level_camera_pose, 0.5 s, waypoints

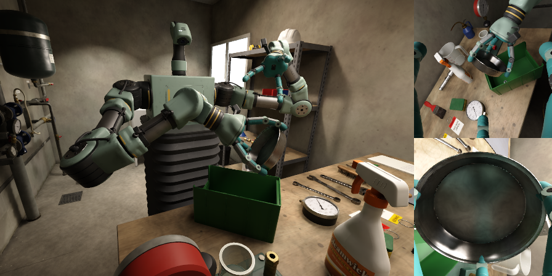R 165 184 488, 88 48 -3, 20 -42 -88, 138, tips 0 -84 145, 65 35 147, -65 35 147. L 209 3 654, -33 48 -81, -93 -3 36, 142, tips 0 82 147, 71 -41 147, -71 -41 147. Camera 1317, 1 30 95, 100 -3 0
R541546372588548497520458412138t500500500i500500500m500500500 L552501414467548419407497536142t500500500i500500500m500500500

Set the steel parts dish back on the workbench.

R500554358549586486506481402123t500543507i463469502m539471502
